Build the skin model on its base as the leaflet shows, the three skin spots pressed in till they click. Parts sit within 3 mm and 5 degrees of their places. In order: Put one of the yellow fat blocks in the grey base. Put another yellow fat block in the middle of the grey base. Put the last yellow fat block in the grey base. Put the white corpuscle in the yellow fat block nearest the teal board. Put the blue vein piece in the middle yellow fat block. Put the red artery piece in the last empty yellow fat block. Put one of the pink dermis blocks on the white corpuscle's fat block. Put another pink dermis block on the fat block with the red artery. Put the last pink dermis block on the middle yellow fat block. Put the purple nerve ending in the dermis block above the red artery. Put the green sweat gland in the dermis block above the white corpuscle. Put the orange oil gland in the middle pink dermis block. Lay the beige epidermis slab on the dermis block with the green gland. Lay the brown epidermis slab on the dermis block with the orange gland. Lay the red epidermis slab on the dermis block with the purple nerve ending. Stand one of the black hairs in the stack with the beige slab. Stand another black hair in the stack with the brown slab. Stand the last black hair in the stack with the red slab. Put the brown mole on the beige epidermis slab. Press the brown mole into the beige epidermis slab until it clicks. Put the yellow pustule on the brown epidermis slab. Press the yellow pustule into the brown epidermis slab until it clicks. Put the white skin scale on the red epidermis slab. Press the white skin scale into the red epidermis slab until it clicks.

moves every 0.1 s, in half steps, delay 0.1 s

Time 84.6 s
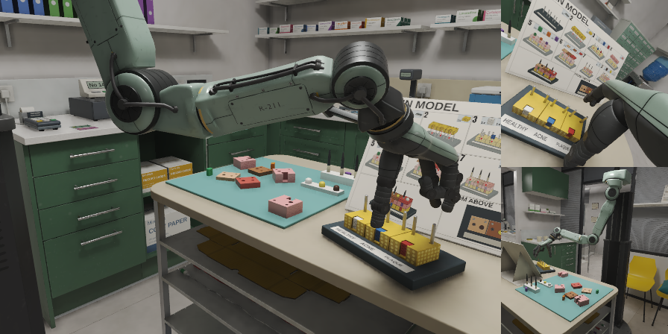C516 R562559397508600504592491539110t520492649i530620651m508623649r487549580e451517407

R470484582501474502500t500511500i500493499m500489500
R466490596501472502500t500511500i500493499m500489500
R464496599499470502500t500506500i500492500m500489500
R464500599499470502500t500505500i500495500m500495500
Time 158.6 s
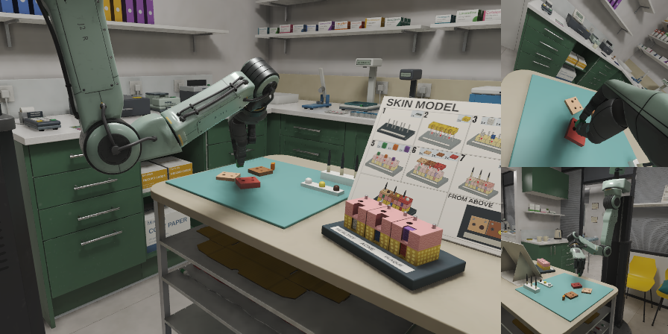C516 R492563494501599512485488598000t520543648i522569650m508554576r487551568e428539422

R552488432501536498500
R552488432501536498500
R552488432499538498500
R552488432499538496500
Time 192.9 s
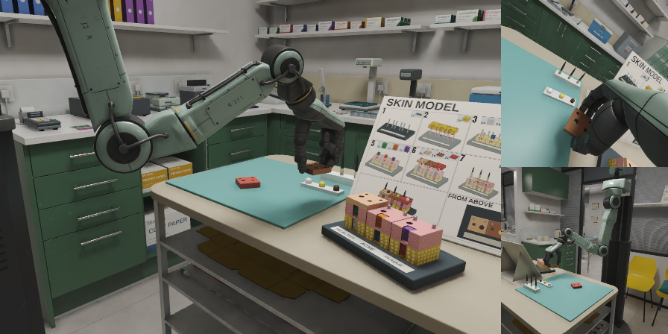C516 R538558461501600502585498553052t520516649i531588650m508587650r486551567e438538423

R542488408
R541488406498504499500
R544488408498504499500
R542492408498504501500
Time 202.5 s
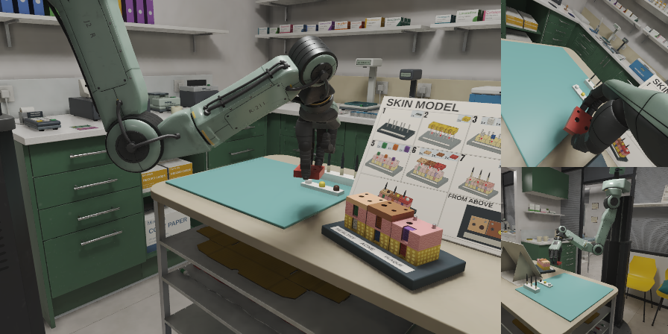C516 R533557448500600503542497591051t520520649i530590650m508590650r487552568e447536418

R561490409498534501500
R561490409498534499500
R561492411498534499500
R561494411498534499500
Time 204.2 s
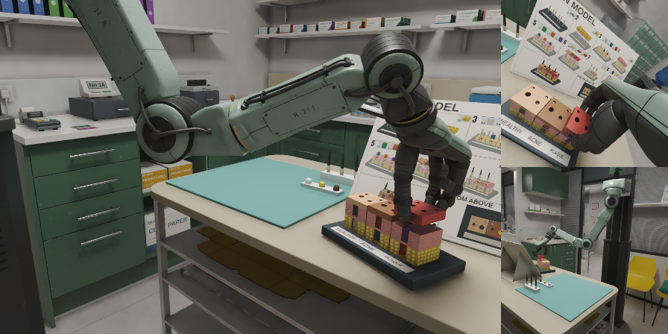C516 R568559397501600501589498546051t520520649i530590650m508590650r487552568e464528404

R499500496501496502500
R499506498501496502500
R500512500t500513498i500494499m499493499
R500512500
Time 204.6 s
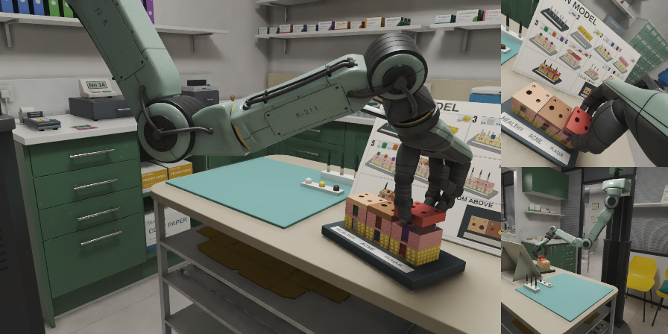C516 R567560397500600502588499548051t520520649i530590650m508590650r487552568e465528403

R500512500
R500510500
R500510500
hold
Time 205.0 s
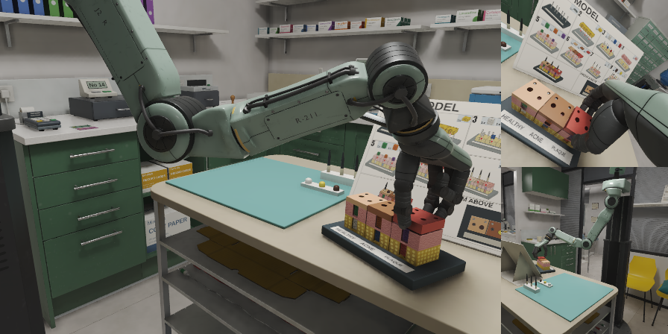C516 R568563397500600502588499548051t520520649i531590650m508590650r487552568e465528403

hold
Rt500510499i500496500m500495499
Rt500503500i500499500m500498500
Rt500499500i500501500m500501500
hold
Rt500499500i500501500m500501500
Rt500499500i500501500m500501500
Rt500497500i500503500m500503500
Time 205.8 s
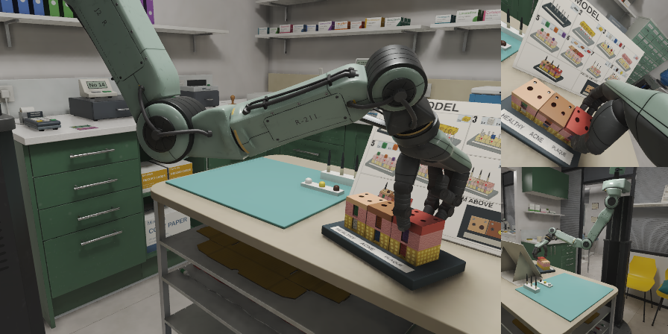C516 R568563397500600502588499548056t520517649i531592650m508592650r487552568e465528403

Rt500494500i500507500m500508500r500499503
Ri500507500m500508500r500499506
Rt500497500r500499506
Rr500499507
Rr500498505
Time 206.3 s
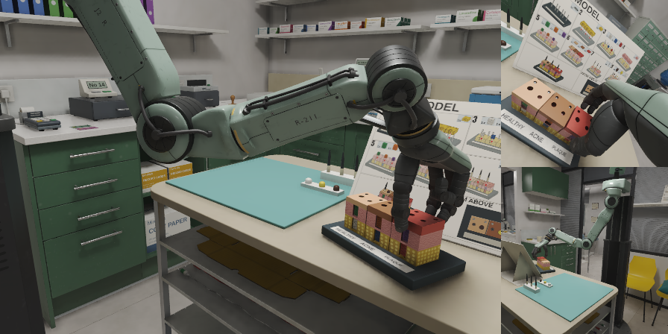C516 R568563397500600502588499548068t519512649i531599650m508600650r487551573e465528403

R500496500r500498505
R500478500
R500458500
R498452501r500500501
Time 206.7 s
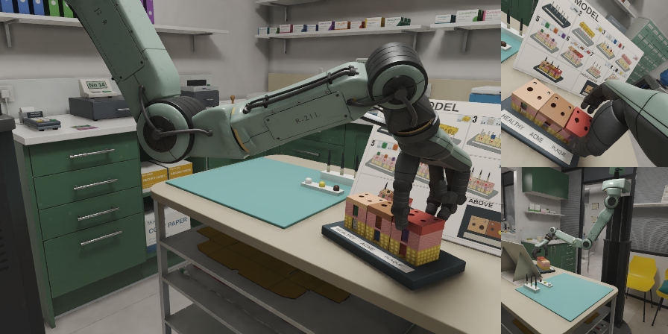C516 R568561397500600502588499548069t519512649i531599650m508600650r487549579e465528403

R498460501
R500492500
R500522500
R500522500
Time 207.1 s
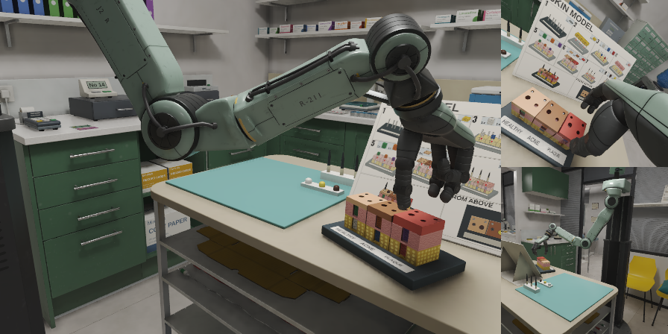C516 R567555397500600502588499548069t519512649i531599650m508600650r487549580e466527403

R500508500
hold
hold
Ri499502501m500499499
Rt500494501i497508502m499486495
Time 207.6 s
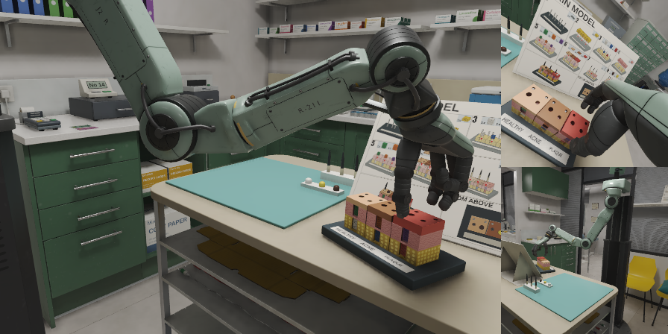C516 R567557397500600502588499548069t519512649i531599650m508600650r487549580e466527403

Rt500485501i494516501m498464476
Rt500479499i491517499m499457455
Rt500481498i492517497m501468451
hold
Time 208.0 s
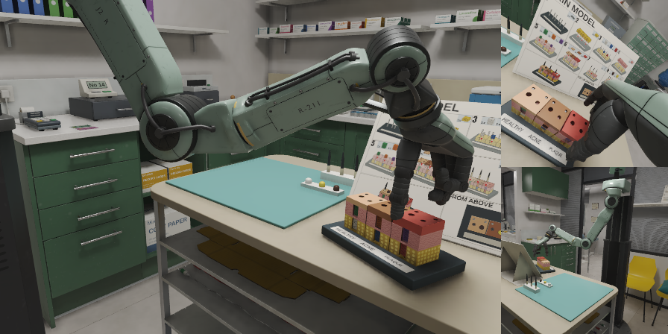C516 R567557397500600502588499548076t519492649i522620650m507555607r487549580e466527403

hold
Rm501499493
Rm500500495
R500488500t500507501i499497501
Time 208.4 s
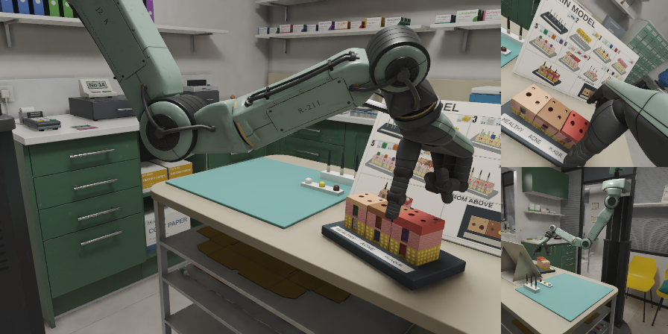C516 R567557397500600502588499548082t519487647i520625648m508552591r487549580e466527403

R501470502t500511501i499494501
R498450515t500513501i499491501
R494434541499500498500t500512500i500490501
R493434568498500499500t500511500i500490500
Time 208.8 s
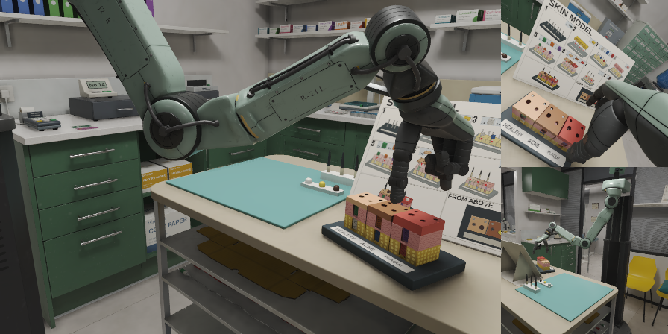C516 R567549399500600502588499548066t520499649i519617650m507552590r487549580e467526403

R490450587496500499500t500511500i500489500
R489464598497500497500t500511500i500489500
R490474602497500497500t500512500i500489500
R490482604497500497500t500510500i500489500
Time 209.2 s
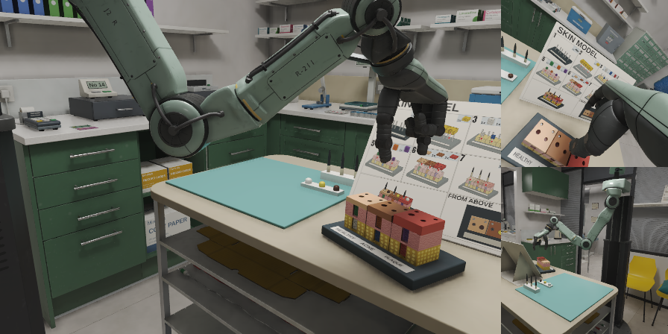C516 R565538422503600498588498547044t520514649i519602650m507552590r487549580e467528413

R488486604497500497500t500510500i500489500
R489492606497500497500t500508500i500489500
R489496606497500495500t500509500i501489500
R488498604497500495500t500509500i501488500
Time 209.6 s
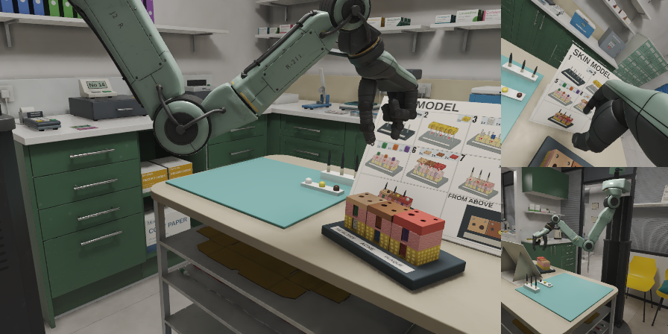C516 R563536442506600496588497547028t520524649i519590650m507552590r487549580e466529420

R488502604497500497500t500499500i500498500
R489504606497500497500t500504499i500494499m500501498r500500498
R489508606497500495500t500501500i500498500m500501500r500499500
R488510604497500495500t500504500i500495500r500500501
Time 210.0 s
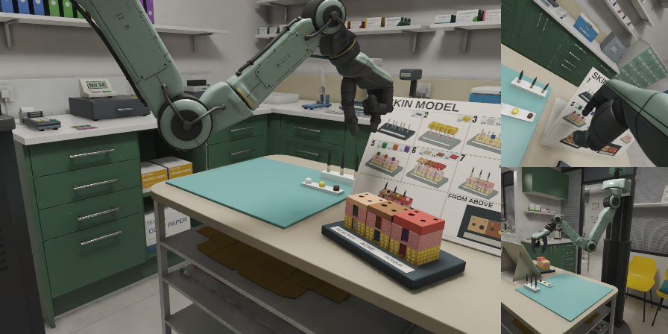C516 R560537469509599492588496547018t519530648i520582650m508553588r487548579e463529433

R488514604497500497500t500503500r500500501
R488518603497500497500t500504499i500495499m501500500r500501500
R488522603497500495500t500501500i500499500
R488524603497500495500t500501500i500498500
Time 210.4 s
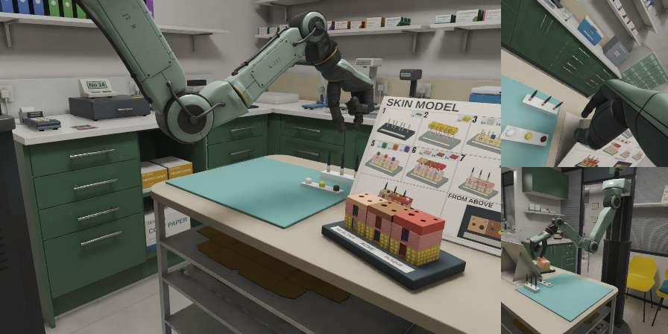C516 R558540489511599489588495547013t520533648i520578650m508553589r487549580e462528440

R489530600497500495500t501505499i501495499m500500498r500500498
R490540596t500500501i500501500m499500501r500499500
R489550592499500496500t500499500m499500501
R491560575499500496500
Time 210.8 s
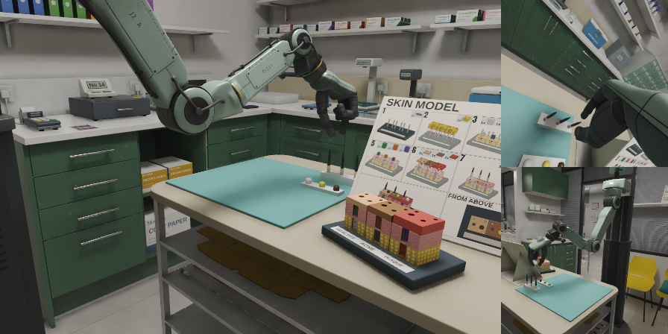C516 R556549513514598486588494546012t520534649i521578650m508553589r487548579e461525452

R495568551499500496500t500499500r500500501
R497564528
R498550509
R501532498
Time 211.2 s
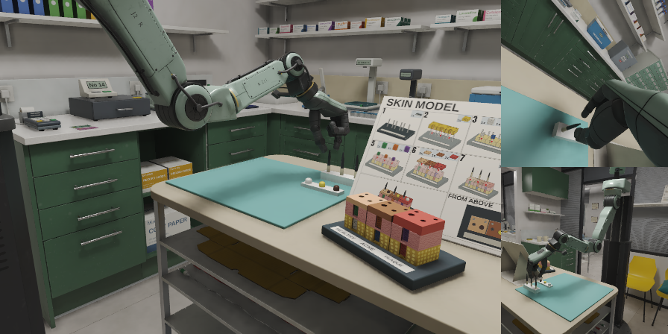C516 R555563521516598484588493546014t520533649i521579650m508553590r487548580e459524455

hold
hold
hold
hold
R499512498t500504500i500498500
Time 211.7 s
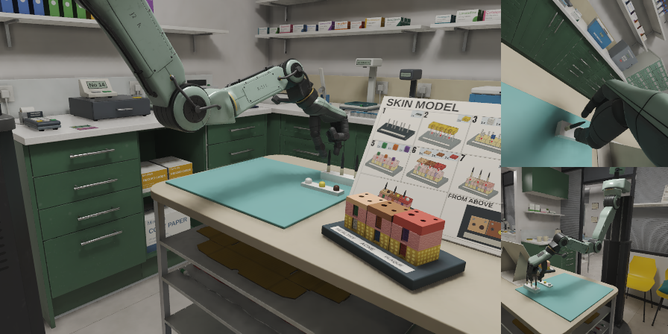C516 R555564521516598485588493546014t520533649i521579650m508553590r487548580e459525454

R499524498500498500500t500505500i500496500
R500522500t500505500
R500516500t500504500i500496500
Rt500504500i501496500
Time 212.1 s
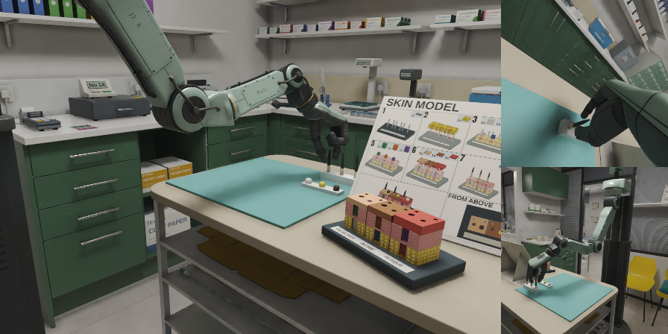C516 R555568521516598485588493547007t520538649i521575650m508553590r487548580e458525454

Rt500504500i501496500
Rt499504500i500496500
Rt500504500i500496500
Rt500504500i500496500
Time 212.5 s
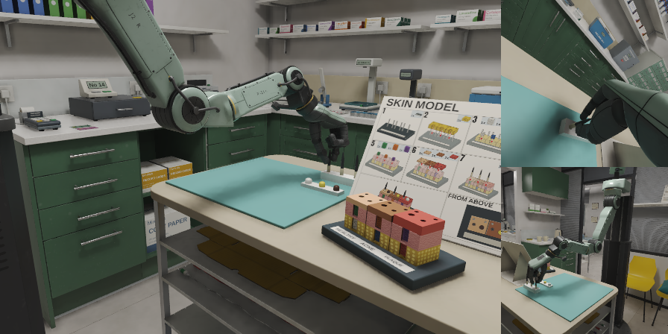C516 R555569521516598485588493547000t520542649i521571650m508553590r487548580e458525453

Rt500504500i501495500
Rt500501500i500499500
R500498500t501504498i501496498m500500498r500500498
R500486500t501507497i501493497m500500496r500500496
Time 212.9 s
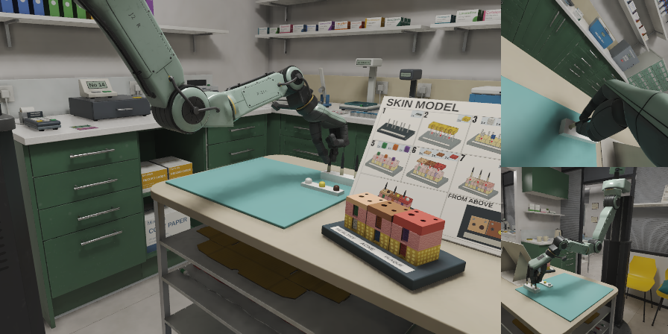C516 R555569521516598485588493547000t519544649i522569651m508553590r487548580e458525453

R500470500
R500454500m500500496r500500496
R499446496t500507498m500500496r500500497
R498442478r500500497
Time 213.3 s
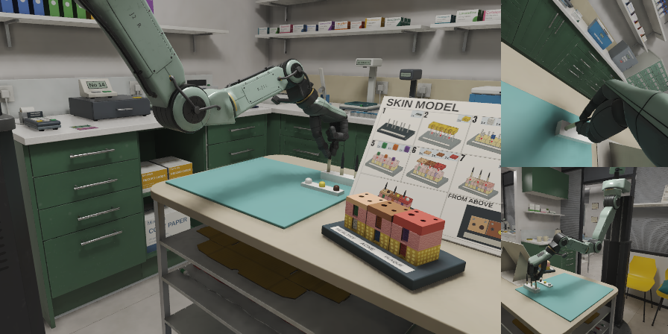C516 R555561521516598485588492547000t520545648i522568650m508553585r487548575e459525454

R498444453m500500496r500500497
R497452428
R499462409t501507498m500500496r500501497
R497468402
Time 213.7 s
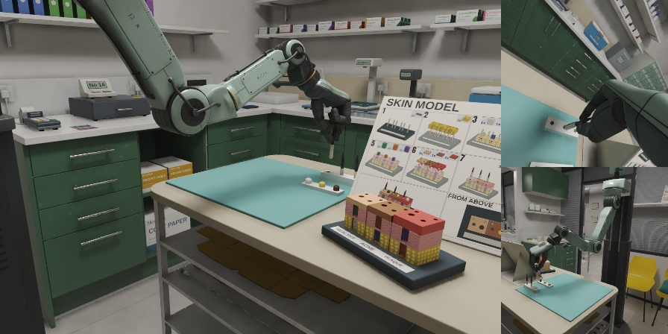C516 R554550511516598486588492547000t519545648i522568650m508553581r487548572e458527450

R496472400m500500497r500501497
R496476400m500501497r500501498
R498480399
R498482397r500502499
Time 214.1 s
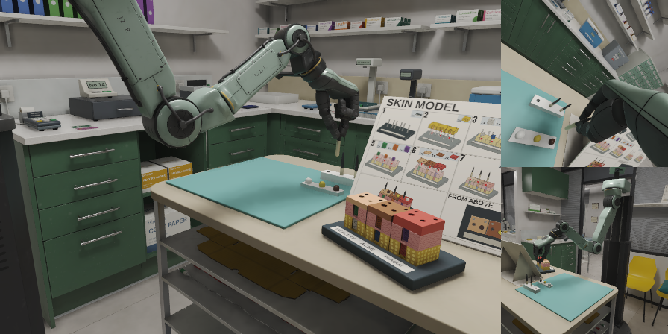C516 R554543487517598486588492547000t519545648i522568650m508554577r487550569e455532438

R498484397
R498484397
R498486397
R496488398
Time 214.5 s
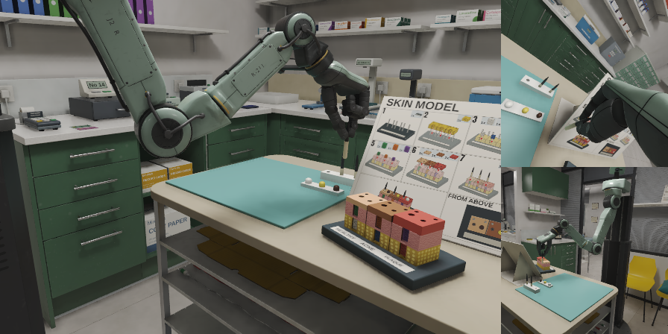C516 R553539464517598486588492547000t519545648i522568650m508554576r487551568e452534429

R496490398
R498494399
R497500402
R497506410
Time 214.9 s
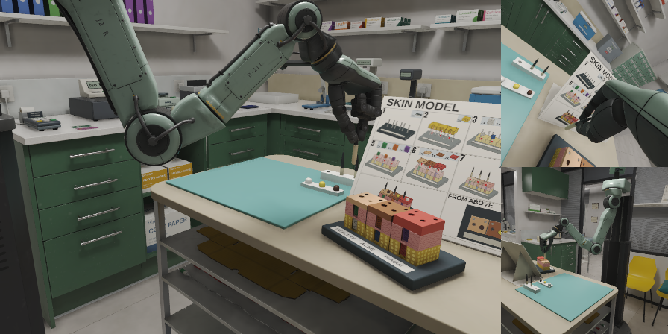C516 R552538441516598486588492547000t519545648i522568650m508554576r487551568e450535421

R498512424
R499520451
R498524476
R498516492
